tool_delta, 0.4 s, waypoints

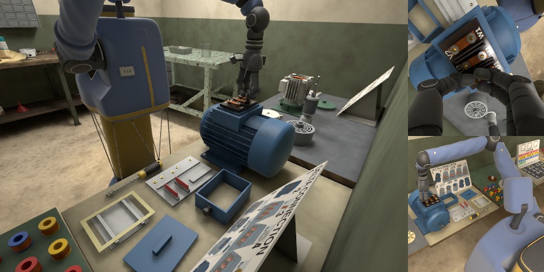R 176 268 765, 0 100 0, -20 0 98, 0, tips 0 -13 159, 15 5 158, -15 12 161. Camera 534, 1 51 86, 100 -2 0

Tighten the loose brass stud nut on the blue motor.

R497507501500500591500t500505496i500500500m500492496
